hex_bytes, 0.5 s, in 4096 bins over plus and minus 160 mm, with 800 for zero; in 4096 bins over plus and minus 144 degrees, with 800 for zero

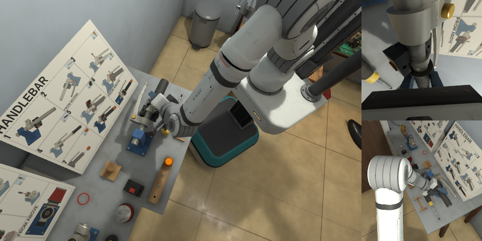R -11 656 359, -38 60 70, -66 -71 25, 33. Camera 745, 12 92 38, 99 -13 0

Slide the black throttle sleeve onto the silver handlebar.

8028068078057FE8028A2
